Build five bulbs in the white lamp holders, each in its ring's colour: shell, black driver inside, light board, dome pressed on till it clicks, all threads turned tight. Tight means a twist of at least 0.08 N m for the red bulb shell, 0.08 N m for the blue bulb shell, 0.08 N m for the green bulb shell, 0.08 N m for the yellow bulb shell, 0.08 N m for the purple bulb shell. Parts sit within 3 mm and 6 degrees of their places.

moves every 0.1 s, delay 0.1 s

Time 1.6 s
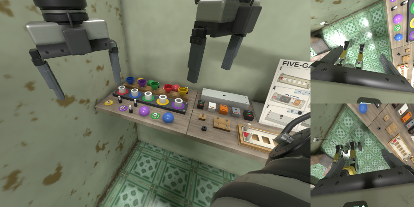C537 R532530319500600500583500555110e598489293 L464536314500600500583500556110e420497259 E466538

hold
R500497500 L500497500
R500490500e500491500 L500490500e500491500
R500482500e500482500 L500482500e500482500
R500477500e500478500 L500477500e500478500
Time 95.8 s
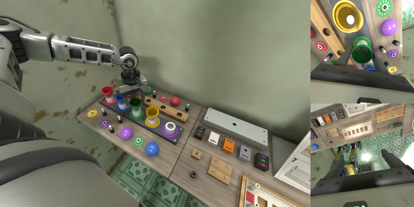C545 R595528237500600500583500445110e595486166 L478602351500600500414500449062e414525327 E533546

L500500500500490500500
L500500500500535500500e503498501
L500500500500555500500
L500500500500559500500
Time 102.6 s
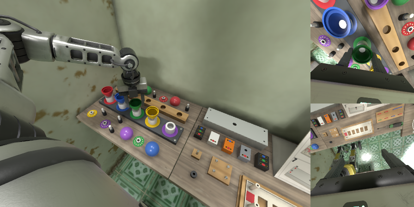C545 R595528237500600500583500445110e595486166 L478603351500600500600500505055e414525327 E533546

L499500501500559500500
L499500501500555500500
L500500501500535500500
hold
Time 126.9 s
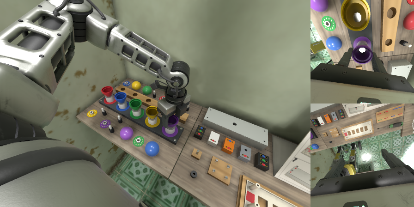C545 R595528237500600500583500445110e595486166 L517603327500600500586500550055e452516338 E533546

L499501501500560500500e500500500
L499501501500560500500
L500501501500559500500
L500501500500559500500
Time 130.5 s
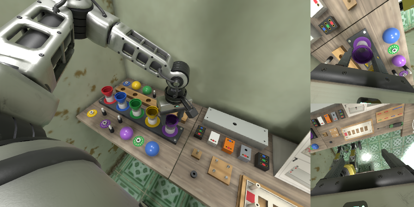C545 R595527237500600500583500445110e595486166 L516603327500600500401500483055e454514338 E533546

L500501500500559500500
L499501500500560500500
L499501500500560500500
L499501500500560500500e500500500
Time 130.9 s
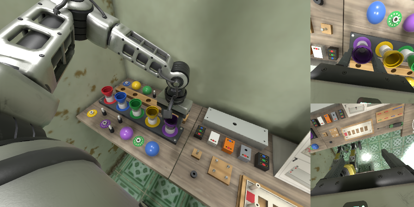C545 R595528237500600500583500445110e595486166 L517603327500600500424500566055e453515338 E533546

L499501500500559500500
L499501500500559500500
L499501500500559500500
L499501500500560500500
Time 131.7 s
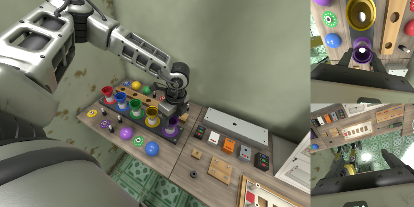C545 R595528237500600500583500445110e595486166 L516603327500600500580500560055e453516338 E533546

L499501500500560500500e500500500
L499501500500560500500
L500501500500559500500
L500500500500559500500e500501500
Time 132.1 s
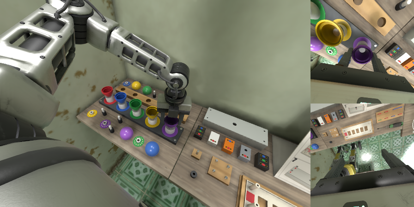C545 R595528237500600500583500445110e595486166 L516604327500600500597500475055e452517338 E533546

L500500500500560500500
L500500500500560500500
L500500500500557500500e500499500
L500500500500537500500
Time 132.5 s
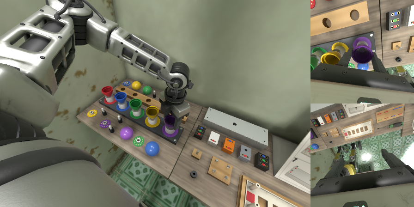C545 R595528237500600500583500445110e595486166 L516604327500600500544500410056e452518338 E533546

hold
hold
L500500500500503500500
hold
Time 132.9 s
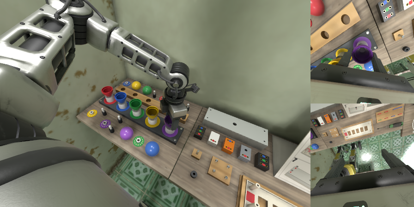C545 R595528237500600500583500445110e595486166 L516604327500600500525500403055e452518338 E533546

hold
L500500500500502500510
L500500500500502500509
hold
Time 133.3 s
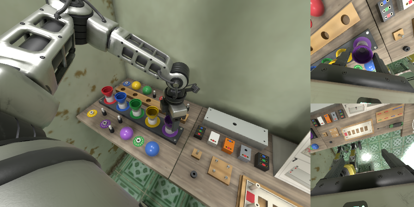C545 R595528237500600500583500445110e595486166 L516604327500600500523500403065e452518338 E533546

hold
hold
hold
L500490500
L501480501
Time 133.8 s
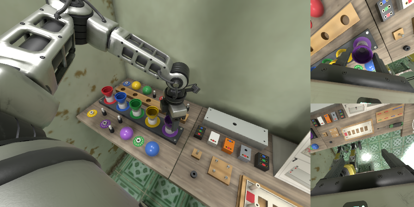C545 R595528237500600500583500445110e595486166 L516604327500600500522500403064e452518338 E533546

L504474506500497500500
L509476512500493500500
L518487523500489500500
L525500533500487500460
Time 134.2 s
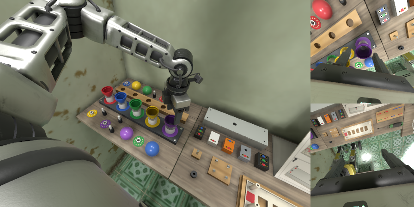C545 R595528237500600500583500445110e595486166 L518594330500600500527500404064e451514338 E533546

L529511538500485500460e530508501
L529516538500484500474
L528519537500485500500
L527521535500485500500
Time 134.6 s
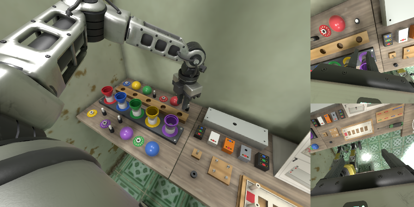C545 R595528237500600500583500445110e595486166 L530597345500600499548500412024e463517338 E533546

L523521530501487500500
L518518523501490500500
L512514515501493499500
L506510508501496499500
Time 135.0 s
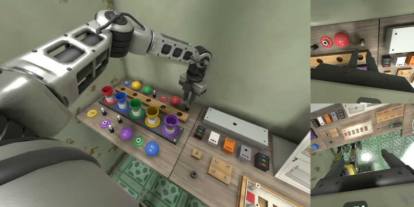C545 R595528237500600500583500445110e595486166 L540605358499600499563500423023e476526336 E533546

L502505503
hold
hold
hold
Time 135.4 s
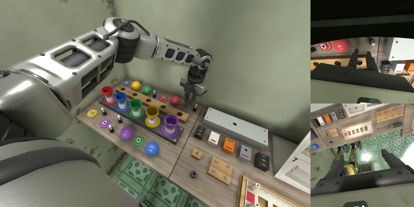C545 R595528237500600500583500445110e595486166 L542608360500600500566500425023e478528335 E533546

hold
L510500500502500498500
L519500499504500496500
L519500498504500496500
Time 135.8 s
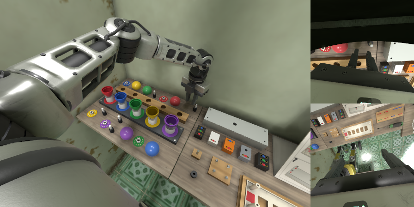C545 R595528237500600500583500445110e595486166 L545608360502600502566500425023e479528335 E533546

L514499499503500496500
L508499500
hold
hold
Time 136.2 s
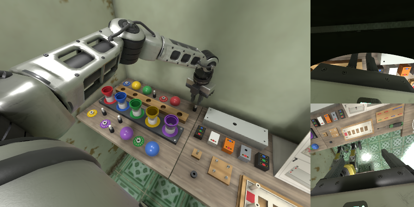C545 R595528237500600500583500445110e595486166 L550607360507600505566500425023e482529334 E533546

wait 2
L503502500
L506504500
L505507499
L502510500
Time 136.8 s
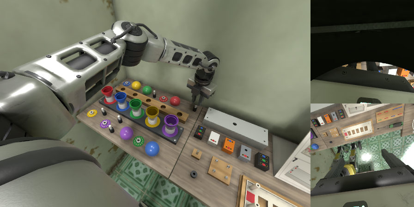C545 R595528237500600500583500445110e595486166 L551609360507600505566500425023e483530334 E533546

L500512500
L500511501
L500507501
L500504500
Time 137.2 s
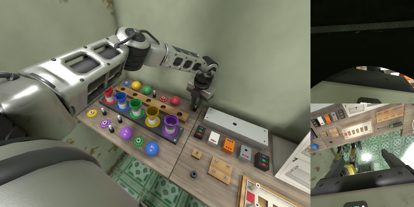C545 R595528237500600500583500445110e595486166 L552613360507600505566500425023e485533333 E533546

L500502500
hold
hold
L500500500500500500484
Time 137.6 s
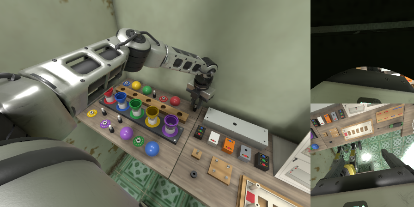C545 R595528237500600500583500445110e595486166 L552614360507600505566500425023e485533333 E533546

hold
hold
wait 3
L499490499
L496479496
